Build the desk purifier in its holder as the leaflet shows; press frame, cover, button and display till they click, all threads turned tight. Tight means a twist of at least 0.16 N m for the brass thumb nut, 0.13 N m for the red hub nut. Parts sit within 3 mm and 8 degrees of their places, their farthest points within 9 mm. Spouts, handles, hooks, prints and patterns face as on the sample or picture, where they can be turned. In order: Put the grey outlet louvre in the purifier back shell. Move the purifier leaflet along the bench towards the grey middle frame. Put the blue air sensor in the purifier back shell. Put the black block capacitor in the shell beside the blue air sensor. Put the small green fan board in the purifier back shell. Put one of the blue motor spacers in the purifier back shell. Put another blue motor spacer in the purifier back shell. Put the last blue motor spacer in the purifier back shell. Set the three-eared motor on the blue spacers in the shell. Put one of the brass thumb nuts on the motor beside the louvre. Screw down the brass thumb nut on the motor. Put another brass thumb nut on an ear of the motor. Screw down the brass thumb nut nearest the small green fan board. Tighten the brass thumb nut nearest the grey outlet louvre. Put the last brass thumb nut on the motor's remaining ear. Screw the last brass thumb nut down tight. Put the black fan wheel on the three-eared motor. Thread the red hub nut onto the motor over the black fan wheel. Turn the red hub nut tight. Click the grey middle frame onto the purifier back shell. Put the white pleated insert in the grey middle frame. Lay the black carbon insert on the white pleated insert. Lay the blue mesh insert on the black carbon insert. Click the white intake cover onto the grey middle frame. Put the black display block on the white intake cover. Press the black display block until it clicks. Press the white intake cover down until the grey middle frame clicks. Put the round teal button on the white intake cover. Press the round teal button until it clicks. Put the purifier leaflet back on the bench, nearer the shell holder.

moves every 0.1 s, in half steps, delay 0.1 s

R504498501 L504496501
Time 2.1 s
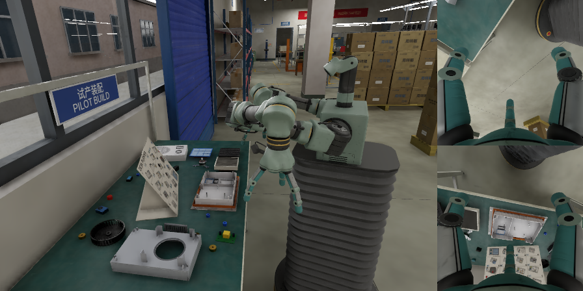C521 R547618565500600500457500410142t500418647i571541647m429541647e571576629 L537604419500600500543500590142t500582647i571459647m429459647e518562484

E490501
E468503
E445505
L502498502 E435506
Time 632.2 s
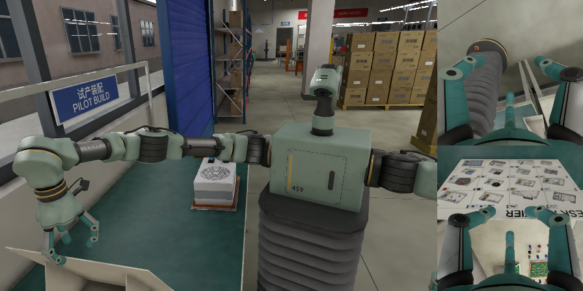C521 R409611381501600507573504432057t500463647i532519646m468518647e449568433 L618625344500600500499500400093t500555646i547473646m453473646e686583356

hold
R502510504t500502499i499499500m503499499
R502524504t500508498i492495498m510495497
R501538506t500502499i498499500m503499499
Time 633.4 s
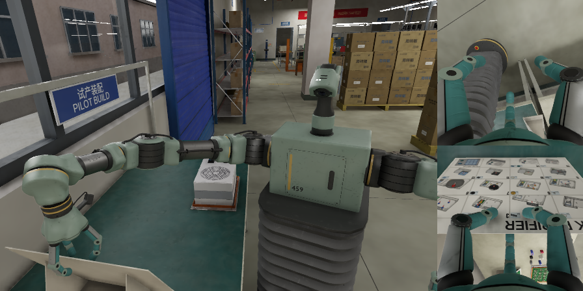C521 R409622381501600507573504432049t500467647i528517646m471516646e446574437 L618625344500600500499500400093t500555646i547473646m453473646e686583356

Rt500505500i496498500
Rt500505500i496498500m504498500
Rt500505500i496498500m504498500
Rt500505500i496497500
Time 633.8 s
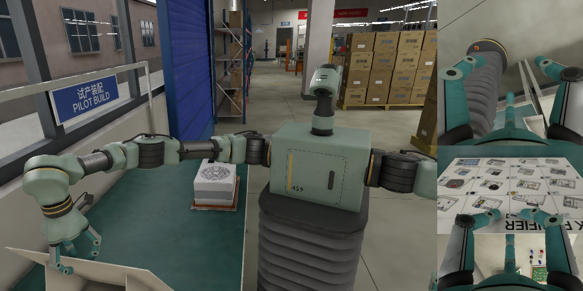C521 R409622381501600507573504432039t500473647i524514646m475514646e446574437 L618625344500600500499500400093t500555646i547473646m453473646e686583356

Rt500505500i496497500m504498500
Rt500505500i496497500m504498500
Rt500505500i496498500
Rt500505500i496498500m504498500
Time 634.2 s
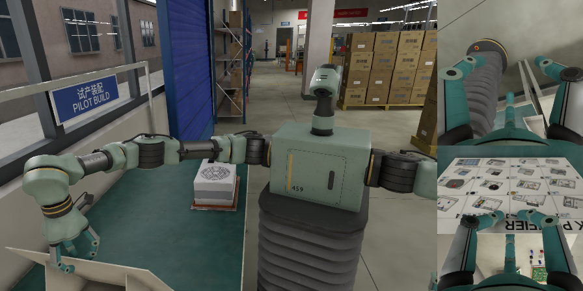C521 R409622381501600507573504432028t500480647i519511646m480512646e446574437 L618625344500600500499500400093t500555646i547473646m453473646e686583356

Rt500505500i496498500m504498500
Rt500505500i496498500m504498500
Rt500505500i496498500m504498500
Rt500505500i496497500m504497500
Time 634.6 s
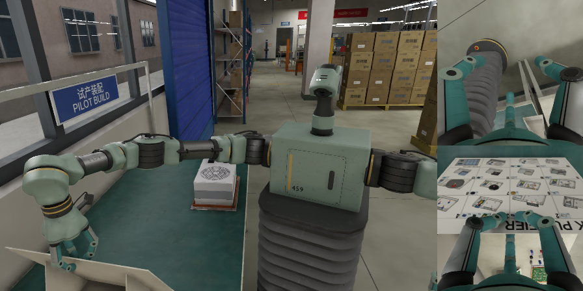C521 R409622381501600507573504432018t500485647i515509647m484510646e446574437 L618625344500600500499500400093t500555646i547473646m453473646e686583356

Rt500506500i496497500m504497500
Rt500506500i496497500m504497500
Rt500506499i495498500m504498500
Rt500506499i495498500m500500499
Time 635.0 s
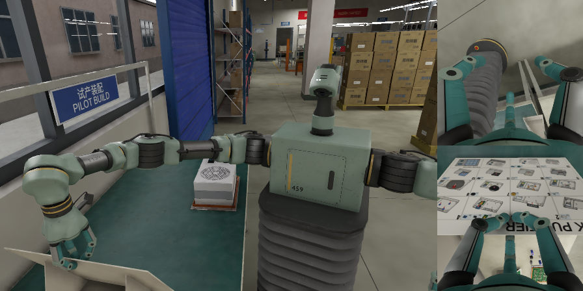C521 R409622382501600507573504432008t500490648i511506647m488507647e446574437 L618625344500600500499500400093t500555646i547473646m453473646e686583356

Ri495498500
Rt500503499i496498499m502498499
Rt500507496i492496495m510494496
Rt500513492i486492490m517490491
Rt500517490i481490486m522488487
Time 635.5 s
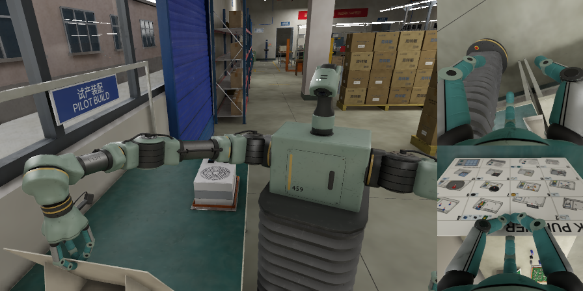C521 R409622382501600507573504432002t500494647i507503647m488507647e446574437 L618625344500600500499500400093t500555646i547473646m453473646e686583356

Rt500512493i487493491m516491491
Rt500513493i486492490m517490490
Rt500511494i487494492m515491491
hold
R502498504
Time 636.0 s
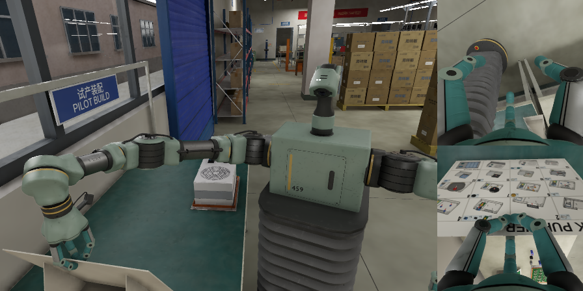C521 R409622381501600507573504432001t500495647i507503646m488507647e446574437 L618625344500600500499500400093t500555646i547473646m453473646e686583356

hold
hold
R505492518499500498500
R508486532502500499500
R509478547504500498500t500511493i487493491m516490490
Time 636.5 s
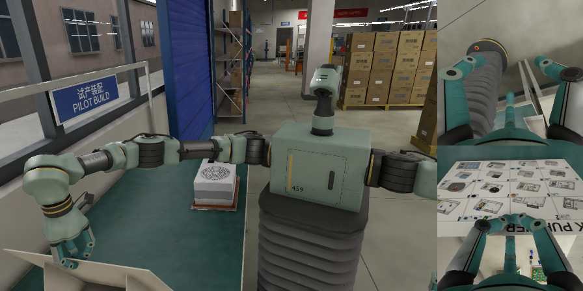C521 R410621382501600507573504432001t500495647i507503646m488507647e446574437 L618625344500600500499500400093t500555646i547473646m453473646e686583356

R511476555
R512476557504500498500t500513493i485492490m517490490
R513478559504500498500t500510494i487493492m514491492
R513480559506500499500t500511494
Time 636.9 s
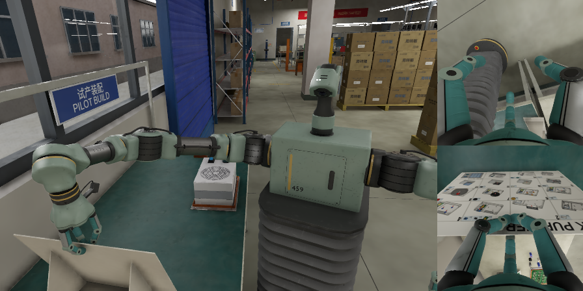C521 R411618390502600509574505432000t500495646i507503646m490506646e443572446 L618625344500600500499500400093t500555646i547473646m453473646e686583356

R512480557506500499500
R511474546
R509466534
R506458520
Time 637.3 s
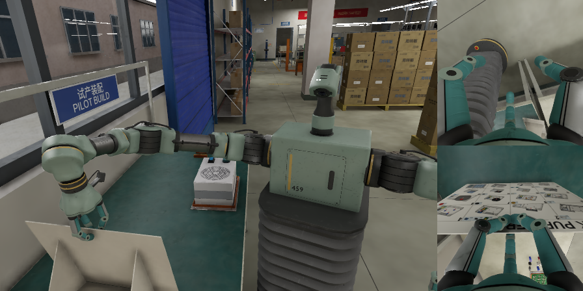C521 R413615398502599512574507433000t500495646i506504646m491506646e441570454 L618625344500600500499500400093t500555646i547473646m453473646e686583356

R505456509t500512493i486492490m514491491
R504466503t500513492i484491489m516490490
R503480501502500499500t500515491i482490487m518489488
hold
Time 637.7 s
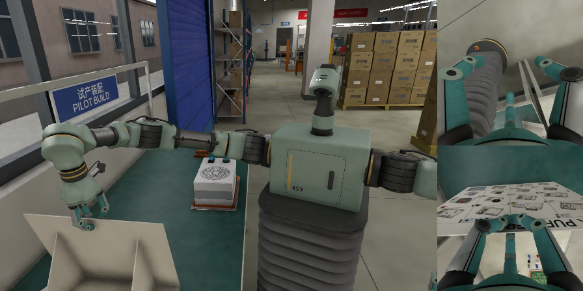C521 R414609400503599512574507433000t500495646i506504646m491506646e441566456 L618625344500600500499500400093t500555646i547473646m453473646e686583356

hold
hold
R502494508500510500500
R503492514498524501500
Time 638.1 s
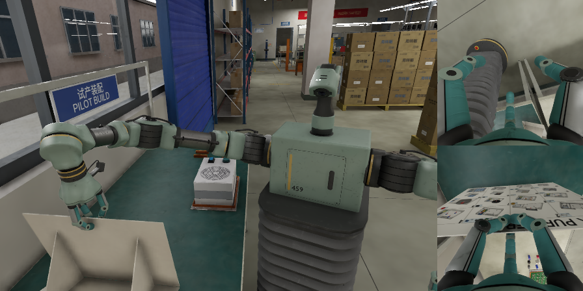C521 R413609400503599513574507433000t500495646i506503646m491506646e442566455 L618625344500600500499500400093t500555646i547473646m453473646e686583356

R503490526498546501500e498492517
R505488534498562501500e495492525
R504488541500574500500
R505486543500578500500
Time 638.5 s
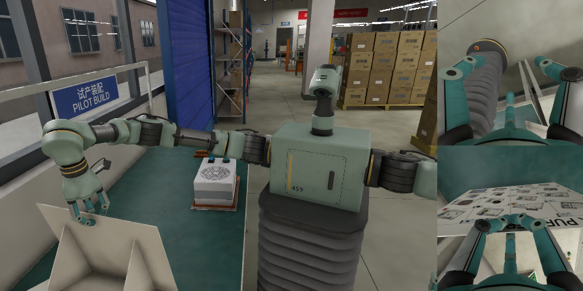C521 R414608404506599511554506416000t500495646i506503646m491506646e441565458 L618625344500600500499500400093t500555646i547473646m453473646e686583356

R505486543500580500500e494500535
R504488541500576500500
R505490534499566498500
R505490527499550498500
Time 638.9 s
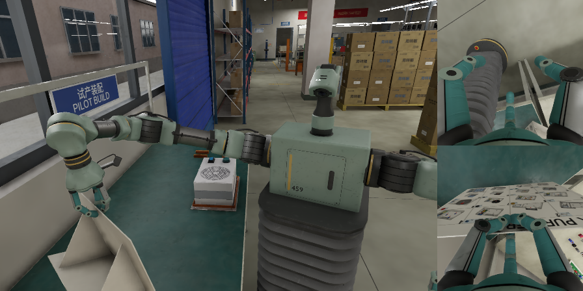C521 R414606410510599508513507401000t500495646i506503646m491506646e440565465 L618625344500600500499500400093t500555646i547473646m453473646e686583356

R502492517500530500500
R502494508500514500500
hold
hold
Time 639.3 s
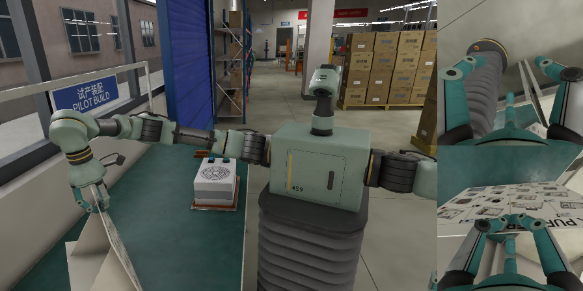C521 R414605413512599506496506400000t500495646i506503646m491506646e440566469 L618625344500600500499500400093t500555646i547473646m453473646e686583356

hold
B496499496
B484497484
B467495467
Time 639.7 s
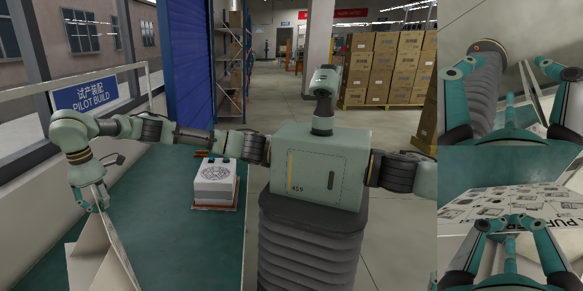C521 R414606414512599506495507400000t500495646i506503646m491506646e440566470 L618625344500600500498500400093t500555646i547473646m453473646e686583356

B453494453
B447493446
Rm517489489 B449493448
B459494458
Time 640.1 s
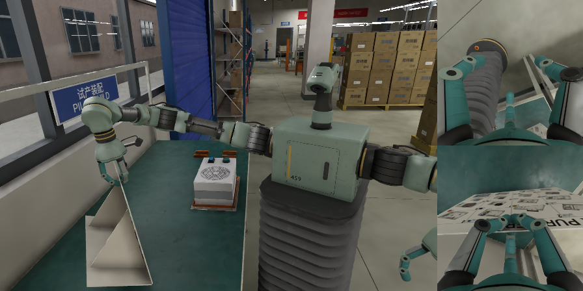C521 R418605456512599503482506402000t500495646i506503646m491506646e448567503 L610624360499600500485500401093t500555646i547473646m453473646e680583360

B475497474
Rm517489488 B489497487
Ri483490488 B490491484
B479480469
